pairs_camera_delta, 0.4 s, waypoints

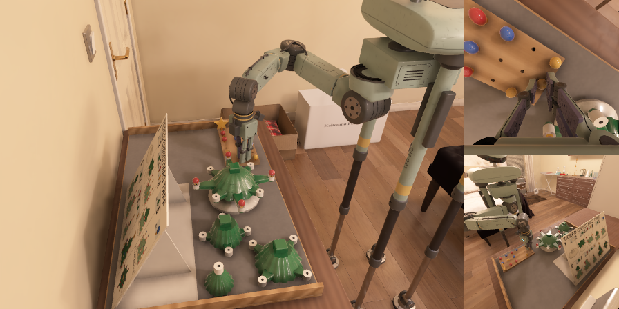R 35 1 1202, 0 81 59, 62 46 -63, 18. Base. Camera 756, 0 -81 -59

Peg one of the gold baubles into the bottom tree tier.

position x=-4 y=-27 z=-34 grip=-6 | base forward=+0 left=+0 turn_left=+0.0
